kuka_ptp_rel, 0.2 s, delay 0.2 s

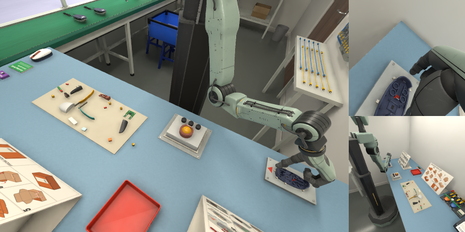R joints -34 18 102 15 -87 -28, 520 378 60, 5 -3 -100, 43 90 -1, 83, tips 20 -13 147, 20 125 148, 8 53 90, -13 48 80. Torso joints 611. Base. Camera 766 -152 621, -64 6 -76, -4 99 11

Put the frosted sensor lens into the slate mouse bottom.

PTP_REL {A1 0.00, A2 -0.10, A3 -0.14, A4 0.00, A5 0.24, A6 -0.06}
GRIP(83.5)
SET_torso({t1 18.4})
